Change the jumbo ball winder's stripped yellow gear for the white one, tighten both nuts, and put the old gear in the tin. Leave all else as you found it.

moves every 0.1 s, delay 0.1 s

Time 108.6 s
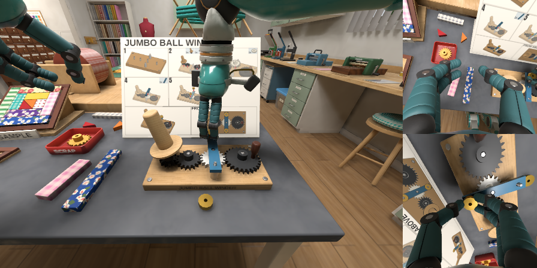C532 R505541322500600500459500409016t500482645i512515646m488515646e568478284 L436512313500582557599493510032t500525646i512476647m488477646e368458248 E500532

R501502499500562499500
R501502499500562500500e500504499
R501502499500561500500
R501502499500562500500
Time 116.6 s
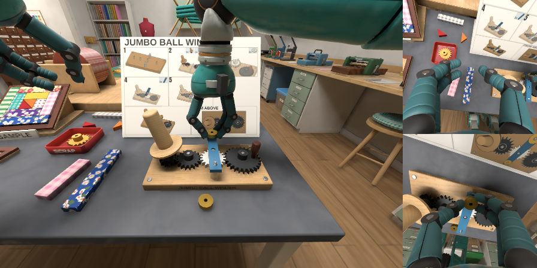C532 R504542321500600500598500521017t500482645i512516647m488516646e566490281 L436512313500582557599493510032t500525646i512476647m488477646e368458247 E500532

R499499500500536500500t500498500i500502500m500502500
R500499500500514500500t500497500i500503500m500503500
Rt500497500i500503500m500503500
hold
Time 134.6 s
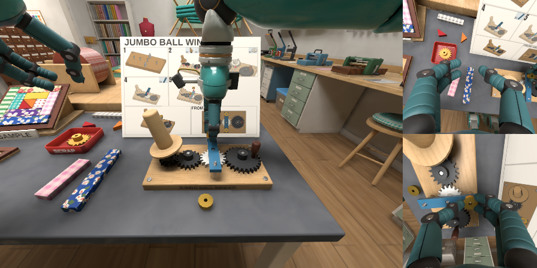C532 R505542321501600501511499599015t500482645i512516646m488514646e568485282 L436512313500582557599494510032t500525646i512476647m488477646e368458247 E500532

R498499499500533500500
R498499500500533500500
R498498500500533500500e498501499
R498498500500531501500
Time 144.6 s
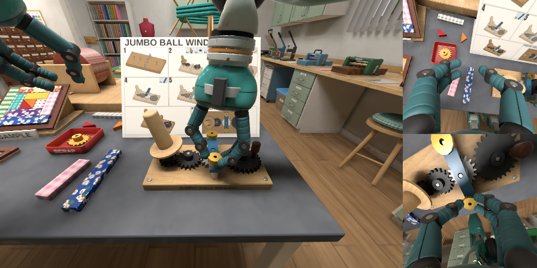C532 R504540298493599491594504466017t500481646i512515646m488515646e579474282 L436512313500582557599493510032t500525646i512476647m488477646e368458247 E500532

hold
R501500500e500495500
R501501500e500491501
Re500492501
hold
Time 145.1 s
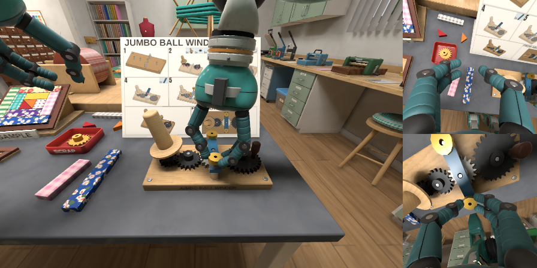C532 R504540298493599491594504466017t500481646i512515646m488515646e579472282 L436512313500582557599493510032t500525646i512476647m488477646e368458247 E500532

hold
hold
hold
R501500501e501506499
Re502510498
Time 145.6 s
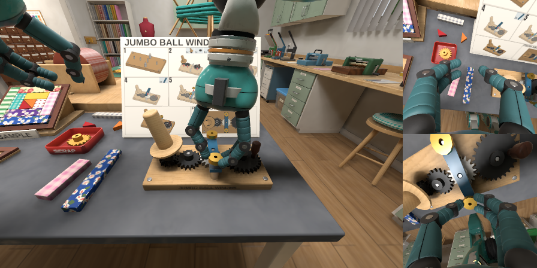C532 R504540298493599491594504466017t500481646i512515646m488515646e579471282 L436512313500582557599493510032t500525646i512476647m488477646e368458247 E500532

R501500500
hold
hold
hold
hold
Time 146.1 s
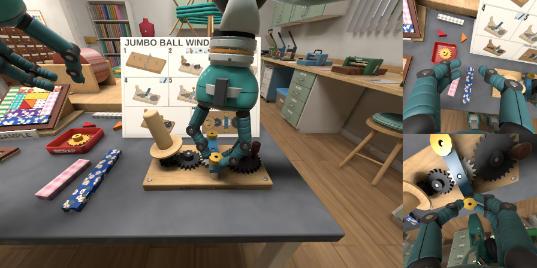C532 R505540298493599491594504466017t500481646i512515646m488515646e579473282 L436512313500582557599493510032t500525646i512476647m488477646e368458247 E500532

R500501500e499493501
R500502500e499497501
R499502501e500506499
R500503500e500509499
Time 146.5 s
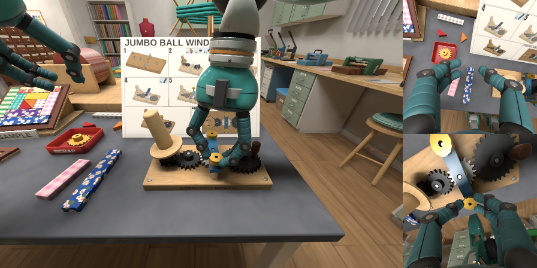C532 R505541298493599491594504466017t500481646i512515646m488515646e579472282 L436512313500582557599493510032t500525646i512476647m488477646e368458247 E500532

R501502500500501500500e501505499
R501502500
Rt500509497i500496498
Rt500510497i500495498m500491497
Rt500511496i500494498
Rt500508497i500496499m500493498
Rt500503499i500499499m500498499
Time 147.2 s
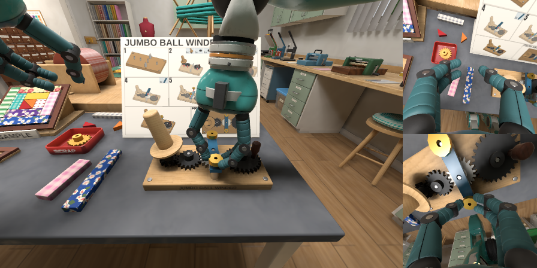C532 R505541298493599491594504465018t500480646i512514646m488515646e579475282 L436512313500582557599493510032t500525646i512476647m488477646e368458247 E500532

Rt500499500i500501500m500501500
Rt500498500i500503500m500503500
Rt500497500i500504500m500504500
Rt500497500i500504500m500504500
hold
Rt500500499i500503500m500503500
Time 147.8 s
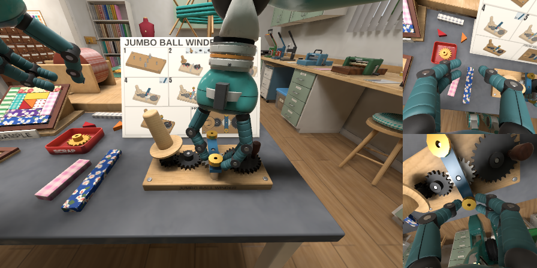C532 R505542299493599491594504465025t500476646i512518646m488519646e579475282 L436512313500582557599493510032t500525646i512476647m488477646e368458247 E500532

Ri500503500
R499500499503500498500t500501500i500503501m500502500
R498499498505501496500
R497499498506502495500
R498500499505503495500
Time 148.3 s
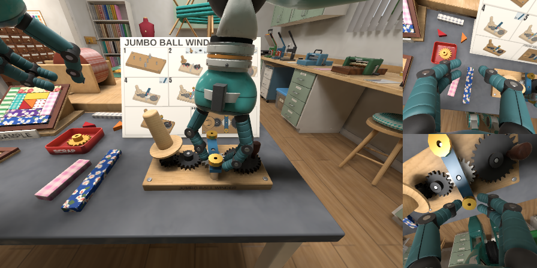C532 R505541298496600495594502465028t500477645i512521646m488521646e578474282 L436512313500582557599494510032t500525646i512476647m488477646e368458247 E500532

R499500499503502497500
hold
hold
Rt500505500i500496500m500496500
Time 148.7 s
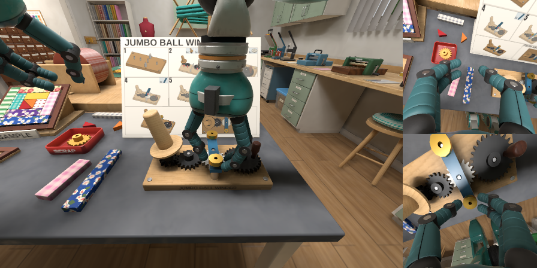C532 R504541298500600500593500463028t500477646i512522647m488522646e576473283 L436512313500582557599493510032t500525646i512476647m488477646e368458247 E500532

Ri500495500
Rt500505500i500495500m500496500
Rt500500499i500495500m500496500
Ri500499499m500496500
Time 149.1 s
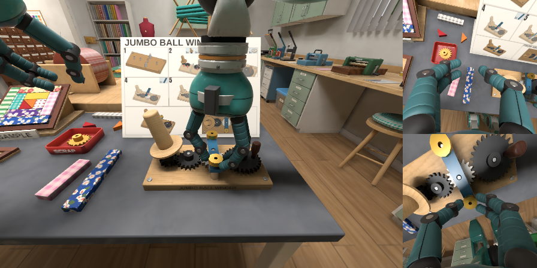C532 R504541298500600500593500462020t500480646i512518647m488517646e576473283 L436512313500582557599493510032t500525646i512476647m488477646e368458247 E500532

Ri500500499m500496500
Rm500496500
Ri500499500m500501500
Rt500504499i500496499m500498499
Rt500506499i500495499m500496499
Rt500505499i500496499m500496499
Rt500505498m500496498
Rt500506498i500495499m500495498
Ri500495498
Rt500507498i500494498m500495498
R500500500500504500500
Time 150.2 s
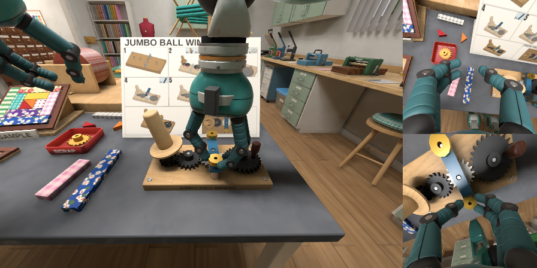C532 R504541298500600500593500462018t500481645i512516646m488514646e576473283 L436512313500582557599493510032t500525646i512476647m488477646e368458247 E500532

R500500500500525500500
R500501500500547499500
R501501500500557499500
R501501501500560500500t500508497i500494498m500494498
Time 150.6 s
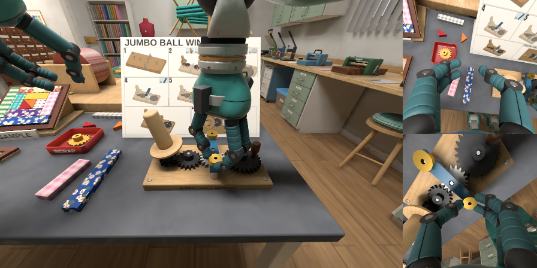C532 R504541298501600500566499425017t500481645i512516646m488514646e576474283 L436512313500582557599493510032t500525646i512476647m488477646e368458247 E500532

R501501500500560500500t500509497i500493498m500493498e502503499
R502501500500561500500t500510497
R502500500500561499500i500493498
R502501500500560499500
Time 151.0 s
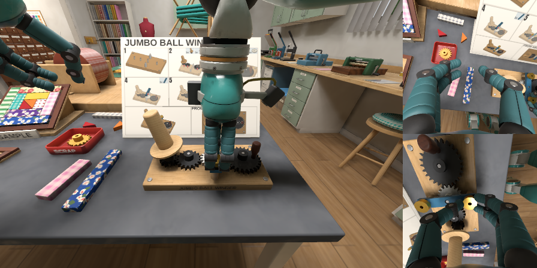C532 R505542298499600500483500401017t500481645i512516646m488514646e577476282 L436512313500582557599493510032t500525646i512476647m488477646e368458247 E500532

R502501499500561500500m500492497
R502500499500561500500
R502500499499561500500e501505499
R501500498499561500500
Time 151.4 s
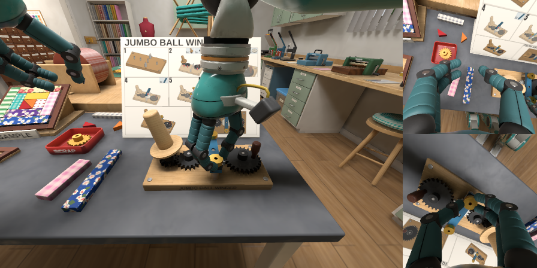C532 R505542298500600501413500452017t500482645i512516646m488514646e577480281 L436512313500582557599493510032t500525646i512476647m488477646e368458247 E500532

R501500498499560500500
R501500498500560500500
R500500498500560499500
R500500498499560499500e499506499
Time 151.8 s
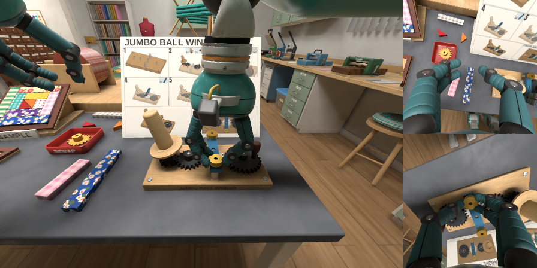C532 R505542298499600501407499538016t500482645i512516647m488515646e578482281 L436512313500582557599493510032t500525646i512476647m488477646e368458247 E500532

R500500498499560500500
R499499498500561500500
R499499498500560500500
R499500498500561500500
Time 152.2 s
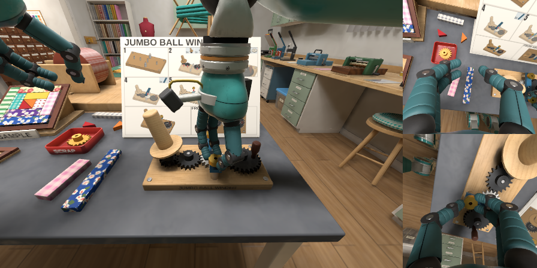C532 R505541298500600501471499596017t500482645i512516647m488515646e577486280 L436512313500582557599493510032t500525646i512476647m488477646e368458247 E500532

R499500499500561500500t500508497i500491497m500491497
R499499499500560500500e497509498
R499499499500560500500
R499499500500560500500t500506498i500493498m500493498
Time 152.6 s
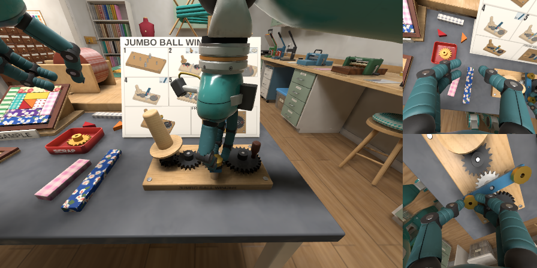C532 R505542298501600501557499582017t500482645i512516647m488514646e576491279 L436512313500582557599493510032t500525646i512476647m488477646e368458247 E500532

R499499500499561500500t500502499i500498499m500498499
R499499500500557500500t500499500i500501500m500501500e497510496
R499499500500536500500t500498500i500503500m500502500
R499499500500513500500t500497500i500503500m500503500
